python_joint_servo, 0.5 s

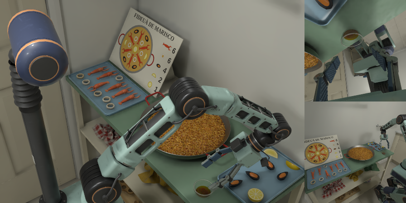R joints 17 42 -4 83 9 99 6, 396 -97 880, -61 35 -71, -50 -87 0, 94. Torso joints 230. Base. Camera -303 -703 1898, 47 63 -61, 80 -60 0
arm.servo_j([0.305, 0.727, -0.067, 1.455, 0.153, 1.737, 0.109])
arm.gripper.move(0.094)
torso.move(0.230)
base.move(0.000, 0.000, 0.000)

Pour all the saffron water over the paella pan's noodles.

arm.servo_j([0.302, 0.736, -0.067, 1.491, 0.155, 1.688, 0.107])
